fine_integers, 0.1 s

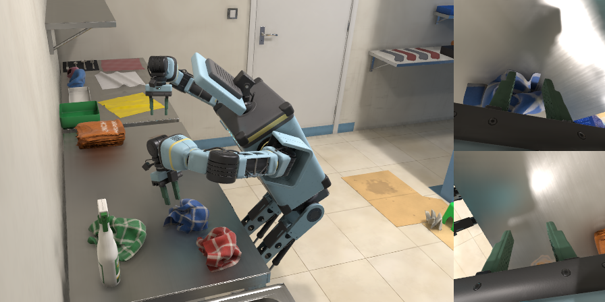R 443 -234 1111, 6 24 -97, 97 -23 0, 50. L 475 203 943, -15 27 -95, -85 -53 -1, 40. Base. Camera 737 1601 1887, -28 -84 -46, -95 30 3
44266,-23373,111082,-23353,-18404,-3019,5002,47506,20281,94290,-25809,14364,3995,3997,0,0,0

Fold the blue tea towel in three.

44267,-23365,111082,-23354,-18404,-3018,5002,47035,20809,93090,-25752,14464,3991,3996,-5,-22,0
